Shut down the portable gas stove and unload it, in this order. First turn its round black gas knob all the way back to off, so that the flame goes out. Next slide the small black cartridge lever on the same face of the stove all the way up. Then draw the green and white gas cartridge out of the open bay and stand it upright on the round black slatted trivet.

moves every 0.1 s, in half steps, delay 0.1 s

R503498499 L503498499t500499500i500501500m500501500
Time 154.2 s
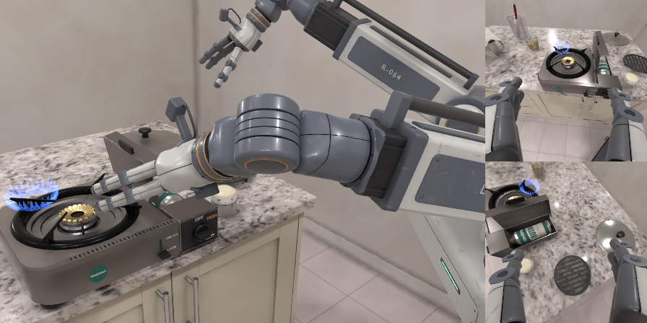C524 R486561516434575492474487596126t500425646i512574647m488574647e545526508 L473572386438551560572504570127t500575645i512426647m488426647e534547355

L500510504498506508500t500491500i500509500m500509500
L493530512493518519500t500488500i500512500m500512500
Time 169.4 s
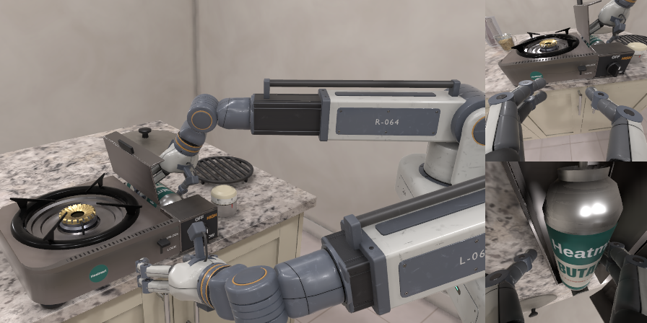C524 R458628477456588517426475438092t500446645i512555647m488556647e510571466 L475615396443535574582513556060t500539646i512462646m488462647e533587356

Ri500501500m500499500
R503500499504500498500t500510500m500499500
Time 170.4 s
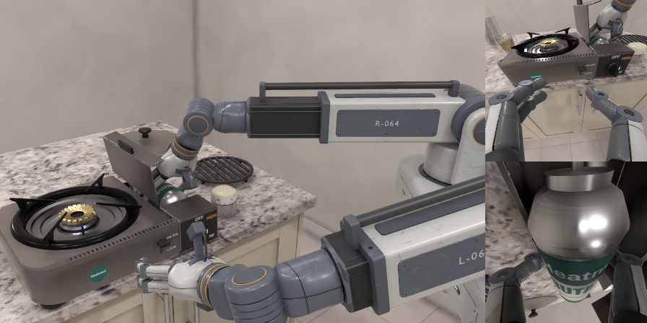C524 R458630477460590519425480437061t500463645i512538647m488544647e508573465 L475615396443535574582513556060t500539646i512462646m488462647e533587356

R503492499499500502500t500496501m500492499
R504494500m500491499
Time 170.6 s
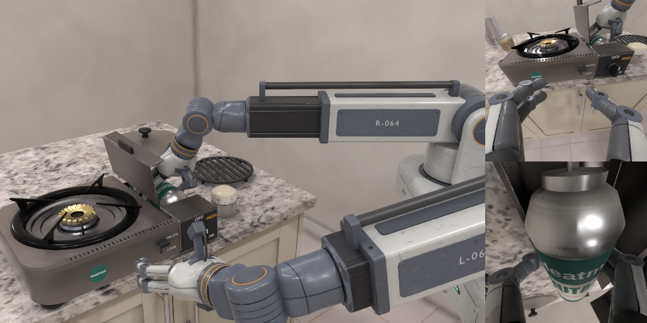C524 R457629477459589519425479437066t500458646i512539647m488544647e508572464 L475615396443535574582513556060t500539646i512462646m488462647e533587356

R504490500501500498500t500501500i500499499m500490499
R504482500i500499500m500490499
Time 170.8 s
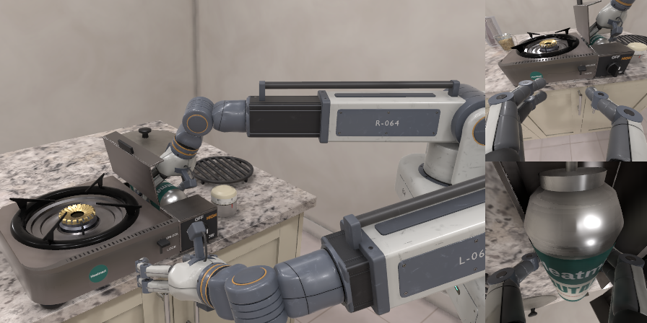C524 R457629477460589519425480437067t500458646i512539647m488543647e507572464 L475615396443535574582513556060t500539646i512462646m488462647e533587356

R503478502504500498500t500502500m500489499
R505478503504500498500t500503500m500489499
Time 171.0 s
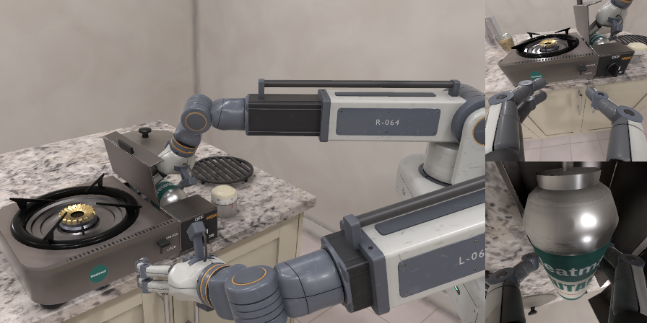C524 R457627477460590520425481437066t500458646i512539647m488542647e507571464 L475615396443535574582513556060t500539646i512462646m488462647e533587356

R506478501505500496500i500499500m500489499
R506478501503500495500t500501500m500495500
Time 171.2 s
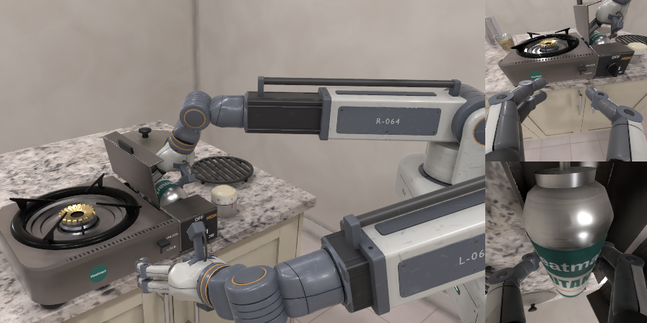C524 R457625477461590521425483436065t500458646i512539647m488541647e506569463 L475615396443535574582513556060t500539646i512462646m488462647e533587356

R506478501503502495500t500509498i500492499m500492499
R505478503t500520496i500484498m500485498
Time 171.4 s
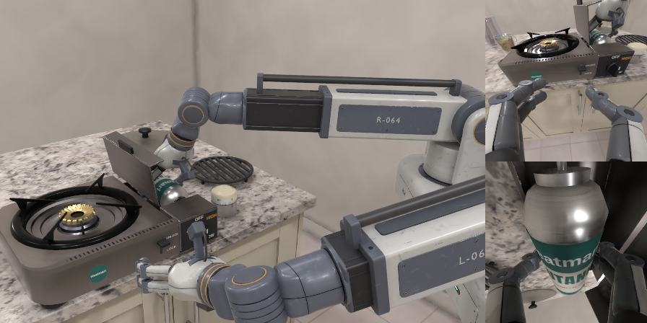C524 R457623477463590522425485436065t500459646i512539647m488541647e506567463 L475615396443535574582513556060t500539646i512462646m488462647e533587356

R505472503503500499500t500529492i500476495m500476495
R505466503t500535488i500471492m500471493
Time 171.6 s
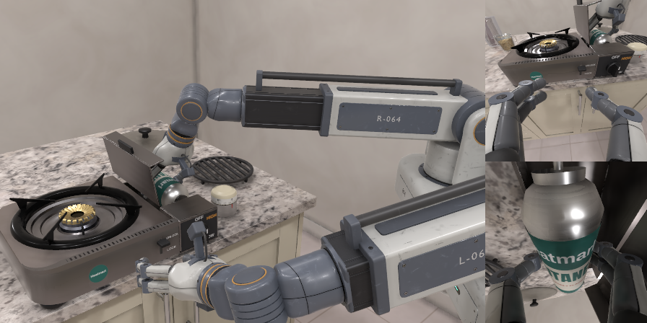C524 R458622477464591523424486437059t500462645i512537647m488539647e505566462 L475615396443535574582513556060t500539646i512462646m488462647e533587356

R506460501500500500500
R506460501t500537487i500469491m500469492
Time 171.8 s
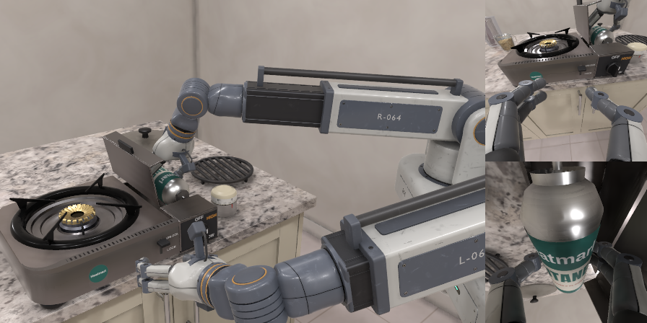C524 R458618477464590523424486436058t500463645i512536646m488538646e505564462 L475615396443535574582513556060t500539646i512462646m488462647e533587356

R505472503
R503486502
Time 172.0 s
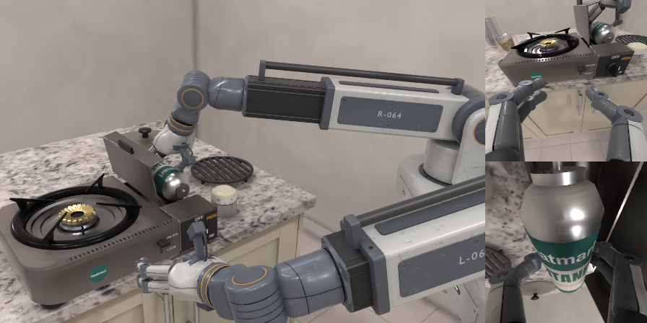C524 R458615478464590523424486436058t500463645i512536646m488538646e506561463 L475615396443535574582513556060t500539646i512462646m488462647e533587356

hold
hold
R503496499
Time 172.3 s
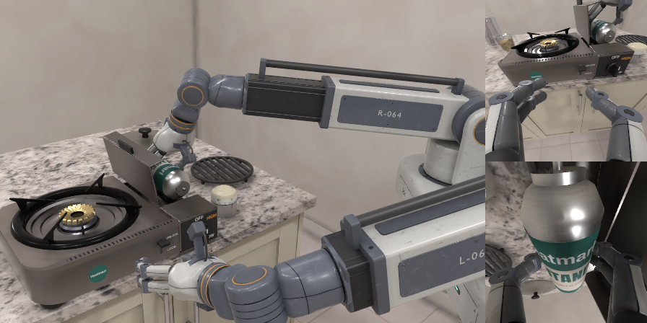C524 R458614478464591523424486436058t500463645i512536646m488538646e506560463 L475615396443535574582513556060t500539646i512462646m488462647e533587356

R509490505
R521478515
R532466525493504500500
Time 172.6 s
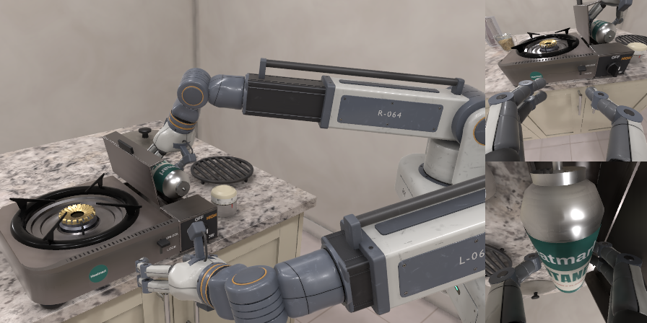C524 R458614478464590523424486436058t500463645i512536646m488538646e506559463 L475615396443535574582513556060t500539646i512462646m488462647e533587356

R538462534482512503500
R539468537470520504500
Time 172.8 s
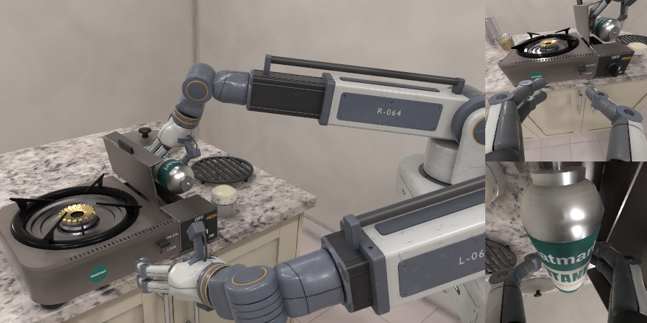C524 R461611480464591522424485437058t500463645i512536646m488538646e509557465 L475615396443535574582513556060t500539646i512462646m488462647e533587356

R539474541466522503500
R535482539467522501500
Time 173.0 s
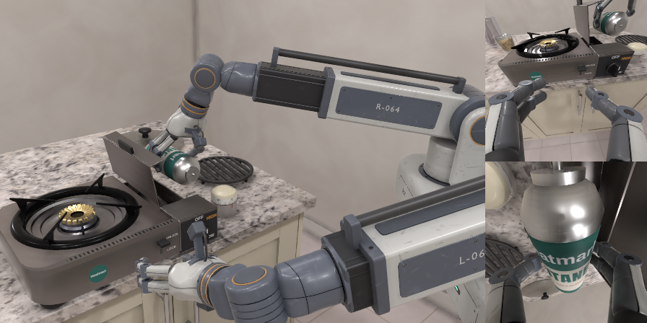C524 R465608484464592516420478444058t500463645i512536646m488538646e512554471 L475615396443535574582513556060t500539646i512462646m488462647e533587356

R532486540467522501500
R531490539466520499500
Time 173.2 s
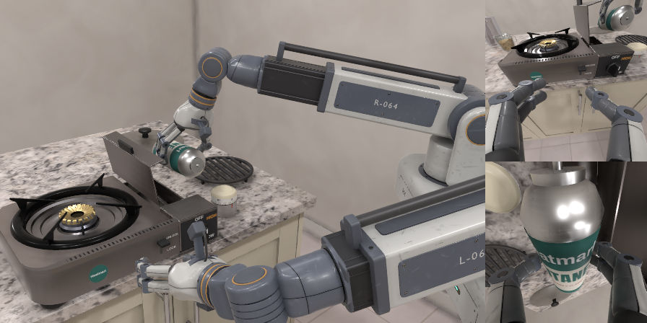C524 R468607488464593507416471453058t500463645i512536646m488538646e515552478 L475615396443535574582513556060t500539646i512462646m488462647e533587356

R527494541466520499500
R524496542466522499500
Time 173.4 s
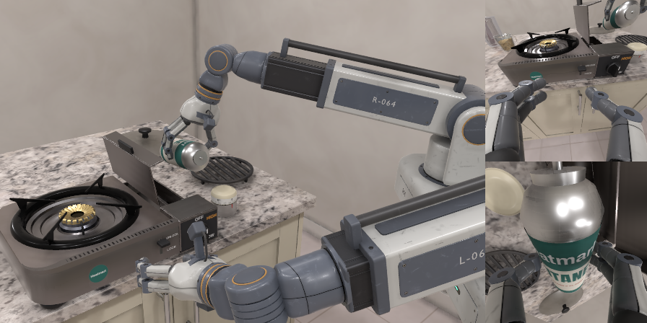C524 R471606491464593499413466463058t500463645i512536646m488538646e518552486 L475615396443535574582513556060t500539646i512462646m488462647e533587356

R523498544466522499500
R523498544466520499500
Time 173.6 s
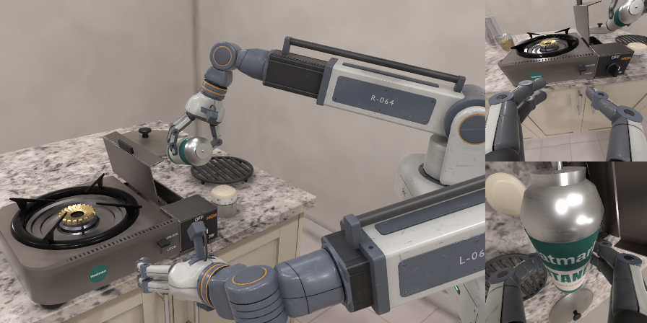C524 R474606495464593490411463474058t500463645i512536646m488538646e519552493 L475615396443535574582513556060t500539646i512462646m488462647e533587356

R522498545466520499500
R521498547466520499500
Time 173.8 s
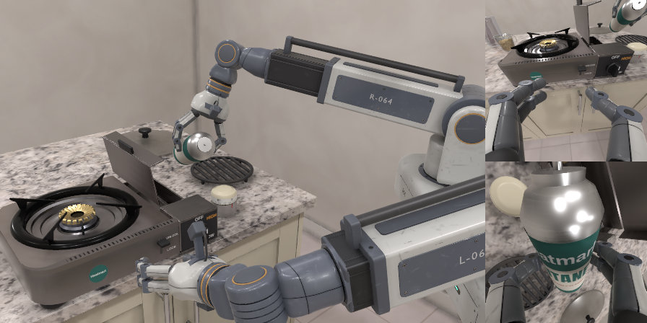C524 R476606499464591482409461485058t500463645i512536646m488538646e521553500 L475615396443535574582513556060t500539646i512462646m488462647e533587356

R520496549467522497500
R521496547465522496500
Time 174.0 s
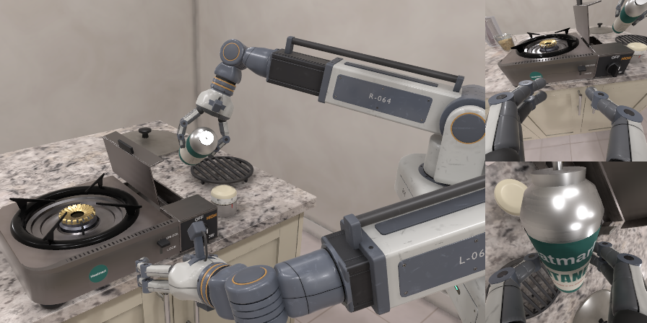C524 R478606504462589474408460497058t500463645i512536646m488538646e523554508 L475615396443535574582513556060t500539646i512462646m488462647e533587356

R523494548465520496500
R522492550466520499500
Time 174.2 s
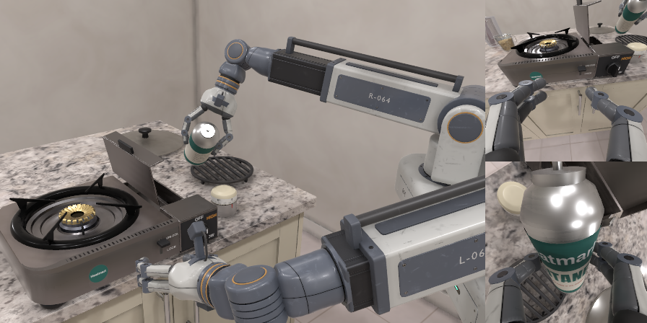C524 R479606508461586466408462509058t500463645i512536646m488538646e525555516 L475615396443535574582513556060t500539646i512462646m488462647e533587356

R524490551466520499500
R525492549465520496500
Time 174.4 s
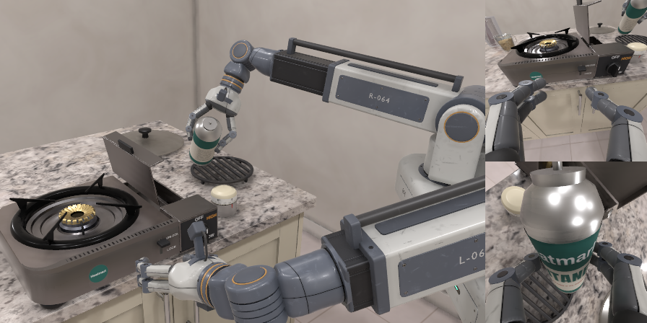C524 R481606513459582459409464519058t500463645i512536646m488538646e527557524 L475615396443535574582513556060t500539646i512462646m488462647e533587356

R526492547465520496500
R524490546466520499500
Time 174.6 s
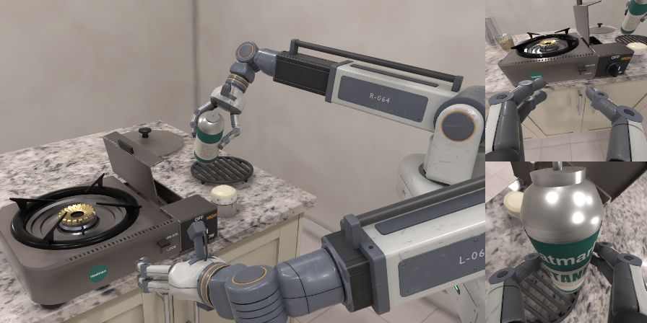C524 R484605518457576452410468530058t500463645i512536646m488538646e530559531 L475615396443535574582513556060t500539646i512462646m488462647e533587356

R523490544466520499500
R524494539466520499500
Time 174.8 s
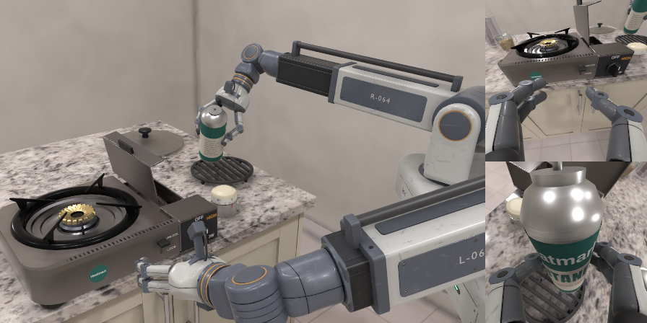C524 R486604523454571447412473540058t500463645i512536646m488538646e533561538 L475615396443535574582513556060t500539646i512462646m488462647e533587356

R521496535466520499500
R521500531466520499500
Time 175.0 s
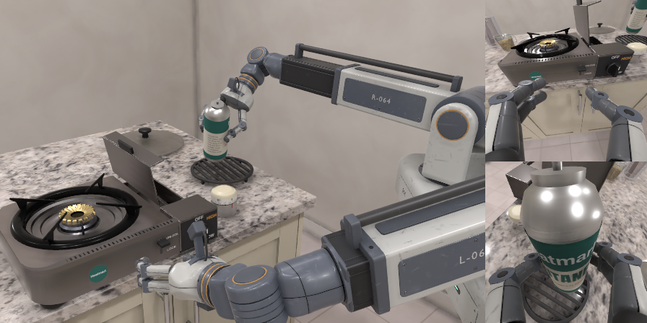C524 R488604527450564442415479549058t500463645i512536646m488538646e536564544 L475615396443535574582513556060t500539646i512462646m488462647e533587356

R517502526466522499500
R513508517467522497500
